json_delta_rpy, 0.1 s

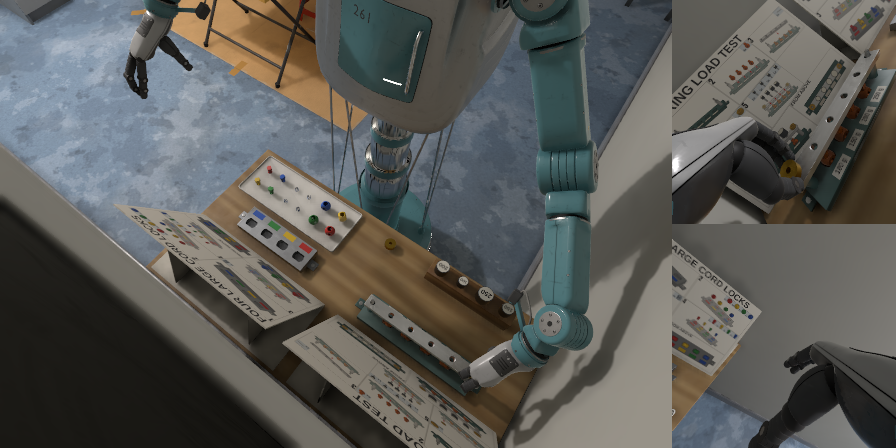R 397 -368 341, 0 0 -100, 99 -17 0, 96, tips 15 -12 123, 21 106 124, 4 106 125. L 456 505 94, 1 0 -100, -94 34 -1, 23, tips 17 -25 124, 24 -63 125, 6 -63 125. Base. Camera 717 363 974, -36 -30 -88, -61 79 -1

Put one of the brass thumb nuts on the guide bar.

{"left": {"thumb": {"thumb_x": 0.9, "thumb_y": 3.1, "thumb_z": -0.2}, "index": {"index_x": -0.1, "index_y": -2.1, "index_z": 0.0}, "middle": {"middle_x": 0.0, "middle_y": -2.1, "middle_z": 0.0}}}
